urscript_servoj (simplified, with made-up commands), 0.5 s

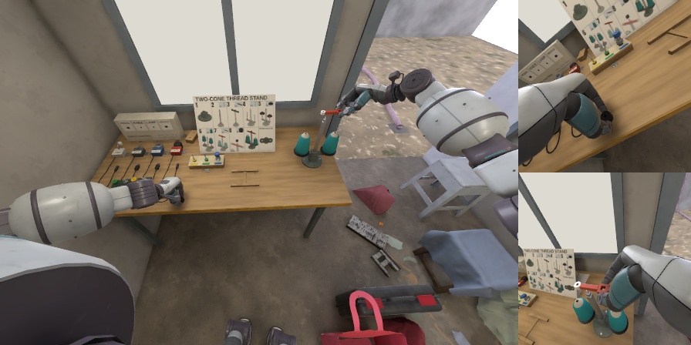R joints 72 39 -56 67 99 -55 11, 864 -185 306, -17 63 -76, 97 25 -1, 8, tips 22 38 153, 24 77 154, 9 55 79. L joints 5 76 -35 117 17 -49 76, 472 456 21, -1 0 -100, -97 -24 0, 11, tips 22 -36 154, 23 -82 155, 9 -54 93. Torso joints 558. Base. Camera 116 15 753, 61 13 -78, 20 -98 0
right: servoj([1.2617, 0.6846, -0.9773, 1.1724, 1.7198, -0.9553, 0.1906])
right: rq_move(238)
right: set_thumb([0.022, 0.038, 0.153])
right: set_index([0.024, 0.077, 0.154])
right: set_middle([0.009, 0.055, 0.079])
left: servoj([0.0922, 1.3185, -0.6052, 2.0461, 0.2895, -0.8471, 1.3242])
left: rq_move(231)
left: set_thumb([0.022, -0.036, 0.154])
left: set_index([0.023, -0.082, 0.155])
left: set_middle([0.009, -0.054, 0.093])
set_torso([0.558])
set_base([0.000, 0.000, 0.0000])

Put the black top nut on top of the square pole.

right: rq_move(255)
right: set_thumb([0.024, 0.050, 0.149])
right: set_index([0.025, 0.065, 0.151])
left: servoj([0.0913, 1.3175, -0.6057, 2.0455, 0.2886, -0.8469, 1.3241])
left: rq_move(255)
left: set_thumb([0.022, -0.045, 0.151])
left: set_index([0.025, -0.072, 0.152])
left: set_middle([0.009, -0.054, 0.087])
set_base([0.000, 0.000, -0.0002])
